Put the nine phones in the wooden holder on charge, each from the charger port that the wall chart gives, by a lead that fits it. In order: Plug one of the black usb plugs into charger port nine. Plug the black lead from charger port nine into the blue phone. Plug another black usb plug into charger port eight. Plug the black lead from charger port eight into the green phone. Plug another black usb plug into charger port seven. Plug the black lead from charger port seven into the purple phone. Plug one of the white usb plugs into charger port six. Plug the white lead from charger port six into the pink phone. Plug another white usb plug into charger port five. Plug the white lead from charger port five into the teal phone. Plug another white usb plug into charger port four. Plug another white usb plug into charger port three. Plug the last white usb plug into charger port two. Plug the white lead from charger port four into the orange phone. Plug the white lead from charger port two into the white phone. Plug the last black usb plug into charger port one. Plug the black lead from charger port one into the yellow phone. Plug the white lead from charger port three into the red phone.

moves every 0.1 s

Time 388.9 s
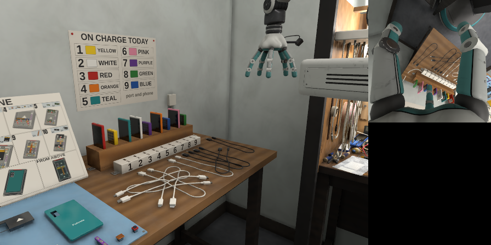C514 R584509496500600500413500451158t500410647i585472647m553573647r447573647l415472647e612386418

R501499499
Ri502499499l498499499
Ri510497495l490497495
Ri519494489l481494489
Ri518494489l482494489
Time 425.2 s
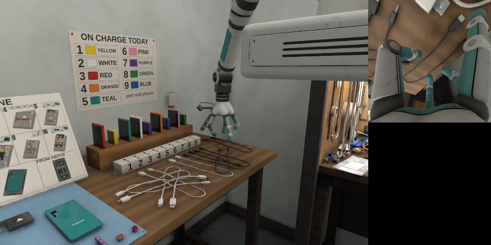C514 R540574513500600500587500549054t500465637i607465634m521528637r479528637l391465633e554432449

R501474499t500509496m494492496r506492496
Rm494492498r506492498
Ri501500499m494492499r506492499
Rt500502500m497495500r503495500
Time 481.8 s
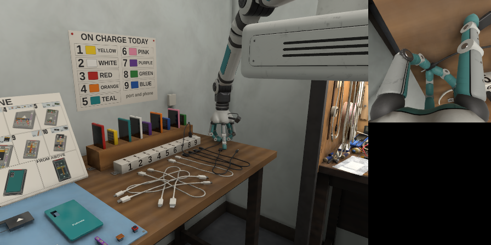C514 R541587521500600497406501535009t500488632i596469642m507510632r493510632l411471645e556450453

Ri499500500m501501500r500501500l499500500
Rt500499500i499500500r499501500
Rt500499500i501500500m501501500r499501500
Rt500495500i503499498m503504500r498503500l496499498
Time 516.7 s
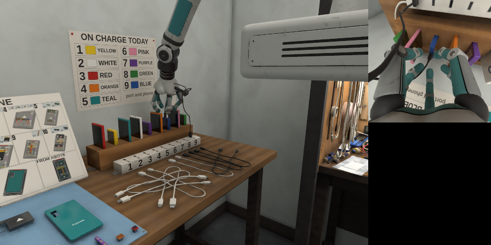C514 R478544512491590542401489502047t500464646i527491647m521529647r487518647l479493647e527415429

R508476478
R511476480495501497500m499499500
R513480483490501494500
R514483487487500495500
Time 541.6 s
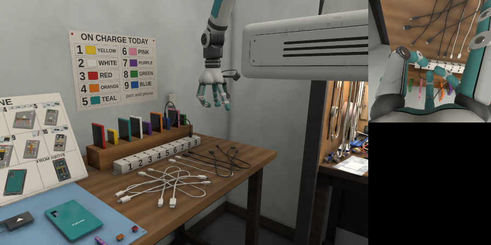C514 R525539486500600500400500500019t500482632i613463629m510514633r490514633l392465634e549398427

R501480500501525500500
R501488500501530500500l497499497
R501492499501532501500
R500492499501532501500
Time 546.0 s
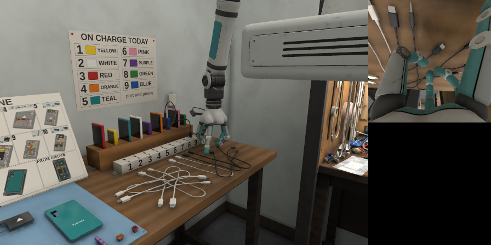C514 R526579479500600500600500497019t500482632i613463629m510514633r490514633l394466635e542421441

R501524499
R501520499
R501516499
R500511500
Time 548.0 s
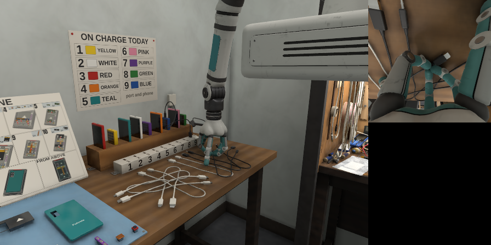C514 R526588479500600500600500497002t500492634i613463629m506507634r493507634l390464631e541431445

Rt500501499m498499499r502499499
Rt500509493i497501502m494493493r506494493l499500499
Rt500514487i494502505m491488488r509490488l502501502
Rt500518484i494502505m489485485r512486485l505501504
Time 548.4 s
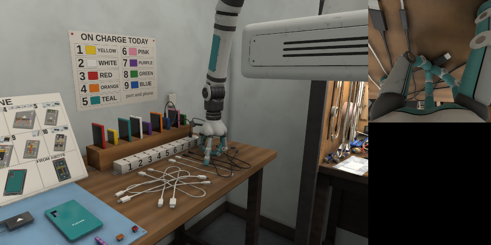C514 R526588479500600500600500497000t500493633i609465632m505506633r494506633l391465633e541431445

Ri494502505l506502505
Ri494502505l507502505
Ri494502505
Ri494502505l506502505
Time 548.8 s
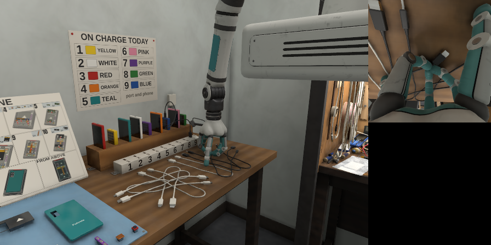C514 R526588479500600500600500497000t500493633i607465634m505506633r494506633l393466635e541431445

Rl506502505
Ri494502505
Rl507502505
Rm490487486
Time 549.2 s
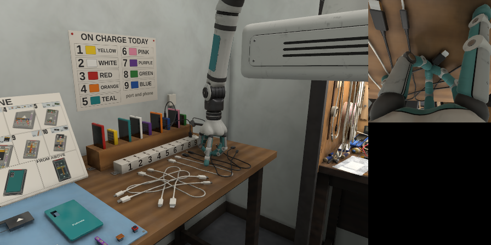C514 R526588479500600500600500497000t500493633i606466635m505506633r494506633l394466635e541431445

Ri493502505
R501497499
R501490499
R501480499l506502504
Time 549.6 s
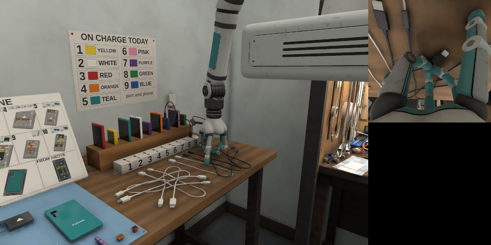C514 R526587479500600500600500497000t500493633i601467639m505506633r494506633l398467638e541429444

R501471499t500515487i495502503m491488489r510488488l506502504
R501466499t500511491i495502503m493491492r508491492l507502504
R501465499t500508493i495502503m495493494r507493494
R500475499t500509492i495501502m494493493r507493493
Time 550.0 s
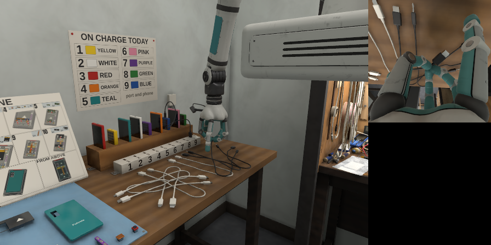C514 R526572479500600500600500497000t500493634i595469642m505506634r494506634l406469643e543418440

R500489500t500510491m494492492r507492492l503501501
Rt500511490i497501501m493491491r508491491l503501501
Rt500509492i496502502m494493493r507493492l503501501
Rl503501501
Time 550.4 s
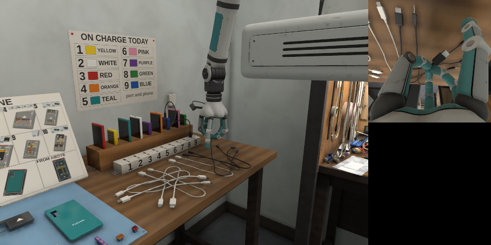C514 R526571479500600500600500497000t500493634i591471644m505506634r494506634l409471644e543416439

R501499499r507493493
Ri497501501r502500502l504501501
Rr494511507l513504505
Ri497501500r494511507l515505505
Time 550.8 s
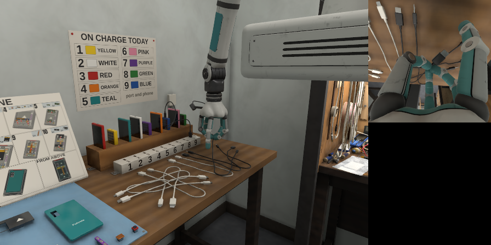C514 R526571479500600500600500497002t500493634i587472646m505506633r492510638l417473647e543416439

Ri497501500r494510507l515505505
Ri497501500r496506505l515505504
Ri495501501r497504504l515505503
Ri495501501r497504504l514505502
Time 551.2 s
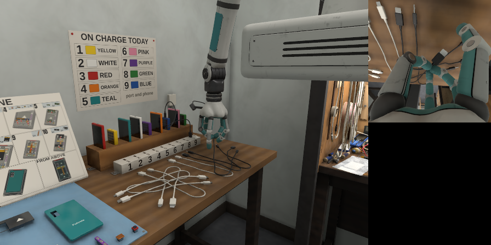C514 R526571479500600500600500497009t500493634i583473646m505506633r486519644l435479652e543416439

Rl513504502
Rl512504501
Rr499501501l511503501
Rl511504501
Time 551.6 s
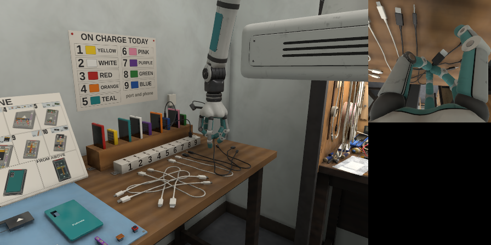C514 R526571479500600500600500497010t500495633i580474647m505507634r485521646l448483653e543416439

Rl510503501
Rl510503500
Rr504495500l511504500
Rl511504499
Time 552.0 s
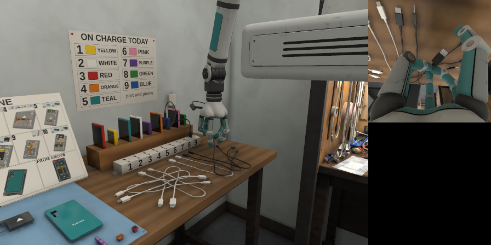C514 R526571479500600500600500497009t500495632i580474647m505507634r486519647l460487654e543416439

Rr504495500l511504499
Rr504495500l511503499
Rr504495500l511503498
Rr504495500l511503498
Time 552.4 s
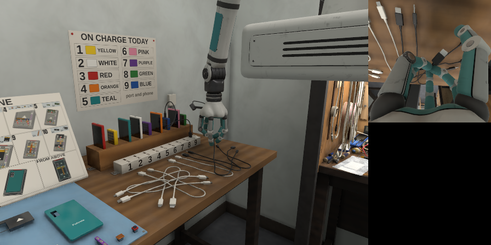C514 R526571479500600500600500497005t500494633i580474647m505507633r490514647l473491652e543416439

Rr504495499l511504497
Rr503495499l510504497
Rl510503497
Rl510503497
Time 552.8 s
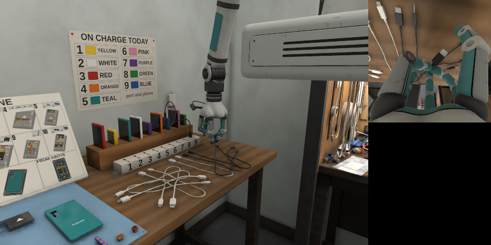C514 R526571479500600500600500497000t500495632i580474647m505507634r493509646l484495650e543416439

Rr501499500l510503497
hold
hold
hold
hold
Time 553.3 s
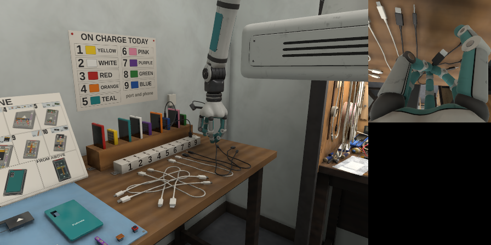C514 R526571479500600500600500497000t500495632i580474647m505507634r494509647l490496648e543416439

Rt500505500i493502501m506509506
Rt500503504i485505503m507509507
Ri485505503m508510507
Rt500498507i491503503m502502504
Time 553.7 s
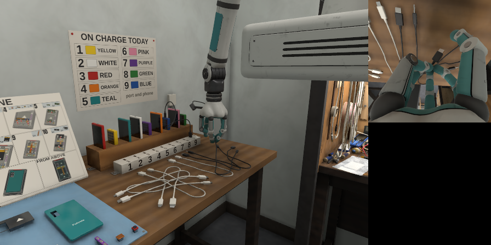C514 R526571479500600500600500497004t500499635i569477649m510515640r494510647l491496648e543416439

Rt500494507i492503503m496495500
Rt500492509i492503503m496495501
Rt500490509i490503502m496495500
Rt500496503i489504502m496494500
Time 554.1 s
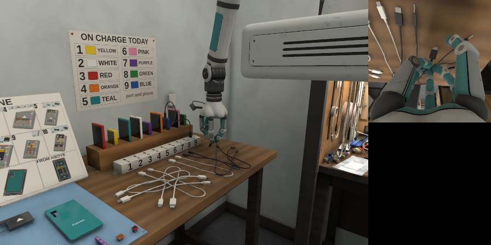C514 R526571479500600500600500497005t500495641i560481652m508511641r494510648l488495649e543416439

Rt500499499i488504501
Rt500500499i489504501m497495500
Rt500499501i488504500m498498501
Rt500496504i489504500m499500502
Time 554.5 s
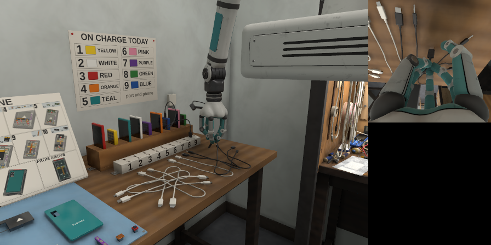C514 R526571479500600500600500497002t500494641i547485653m506507642r493510647l489495649e543416439

Rt500494505i489504500m500501502
Ri489503499m501502503
Ri489503499m501503503
Ri503499499
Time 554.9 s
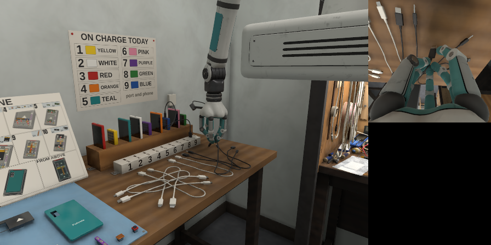C514 R526571479500600500600500497006t500490645i534489653m507509646r493510647l488495649e543416439

Ri489504498
Ri490503498
Ri491503499
Ri490503498
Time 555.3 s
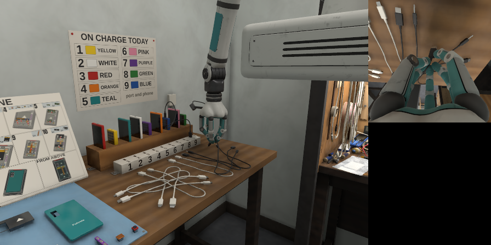C514 R526571479500600500600500497007t500489646i525492651m508510647r493510647l488495649e543416439

Ri490503498
Ri490503498
Ri490503497
Ri492503497
